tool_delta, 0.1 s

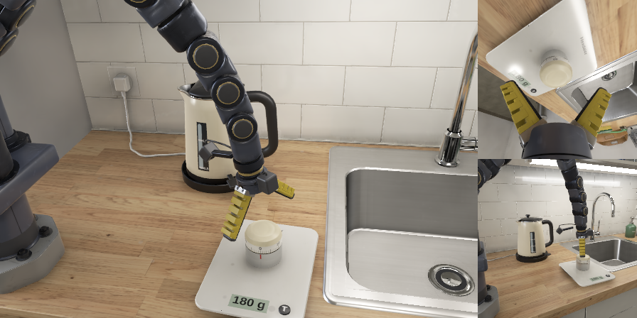R 14 433 543, 15 99 -1, 75 -11 65, 88. Camera 537, -3 51 86, 100 5 0

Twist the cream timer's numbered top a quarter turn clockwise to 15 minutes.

R499500519511510500499
